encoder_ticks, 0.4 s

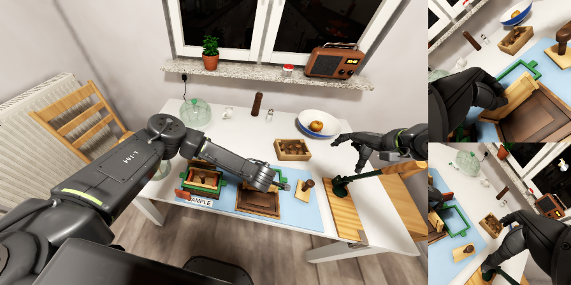R joints 112 80 -112 117 80 -53 21, 490 -313 314, 0 0 -100, 94 34 0, 81, tips 13 -11 103, 20 89 104, 5 90 105, -8 34 55, -18 33 50. L joints 77 4 -112 93 37 -68 110, 467 -107 112, -4 -13 -99, -100 4 4, 7, tips 13 -30 105, 17 -50 106, 3 -49 106, -8 -34 56, -18 -33 50. Torso joints 773. Base. Camera 131 15 691, 65 15 -75, 22 -98 0
3318,2955,773,3384,2958,1451,2292,81,13,-11,103,20,89,104,5,90,105,-8,34,55,-18,33,50,2928,2089,773,3104,2465,1273,3296,7,13,-30,105,17,-50,106,3,-49,106,-8,-34,56,-18,-33,50,773,0,0,2048

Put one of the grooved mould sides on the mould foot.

3318,2955,773,3384,2958,1451,2292,81,13,-10,103,20,89,104,5,90,105,-8,34,56,-18,33,50,2917,2093,761,3110,2417,1284,3308,0,14,-43,100,17,-42,104,3,-44,104,-8,-34,56,-18,-32,51,773,0,0,2048
